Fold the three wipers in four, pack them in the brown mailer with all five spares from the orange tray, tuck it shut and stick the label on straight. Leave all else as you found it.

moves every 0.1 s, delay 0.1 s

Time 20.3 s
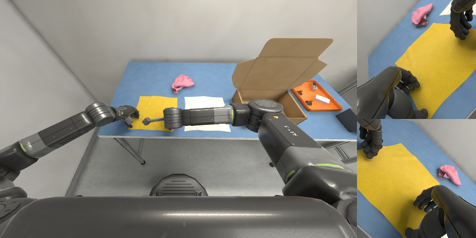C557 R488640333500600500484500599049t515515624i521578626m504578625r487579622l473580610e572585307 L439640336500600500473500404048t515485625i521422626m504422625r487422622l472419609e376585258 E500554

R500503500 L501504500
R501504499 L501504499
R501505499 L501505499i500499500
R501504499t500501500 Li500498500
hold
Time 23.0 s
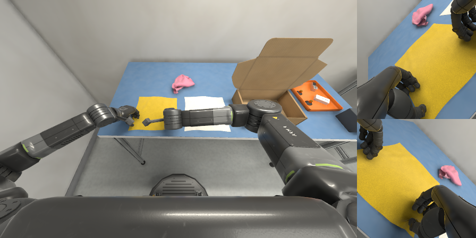C557 R488641334499600501484499599019t516534622i521566625m504568624r487566622l473568610e572585307 L440641337501600501473501404036t515477624i521425626m504426625r487425622l472423609e376586258 E500554

R501499499t499500501r500498500l500497500 Lt500508501
Rt499498501r500498500 Li500501500
Rm500499500r500497500l500497500
Lt500503500
Rt500498500 L501499499m500501500
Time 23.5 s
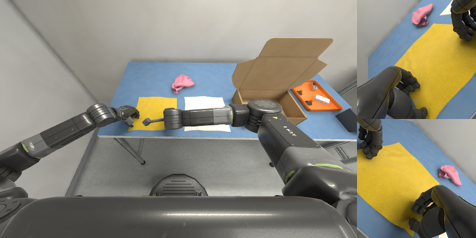C557 R488641334499600501485499599016t515534623i521564625m504565625r487562622l472564610e572585307 L439641337501600501473501404043t515483625i521425626m504425625r487425622l472423609e376586258 E500554

Rt500497501 L501496499498500501500t500504500i500499500m500499500r500498500l500498500
Ri500501500 L501494499t500504500
L501493500498500501500t500499500m500498500
Rt500498501 L500495497498500501500t500497500
L500497494498500501500
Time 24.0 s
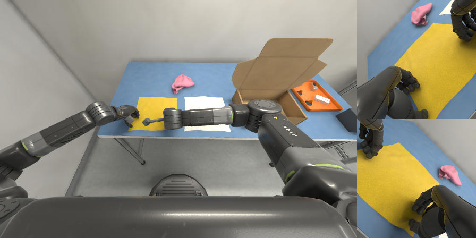C557 R488641334499600501485499599017t515532624i521565625m504565625r487560622l472562610e572585307 L440640336500600499473498404047t515486625i521424626m504424625r487424622l472422609e376586259 E500554

L499499492498500501500
L499499491
Rr500499500 L499499492
hold
hold
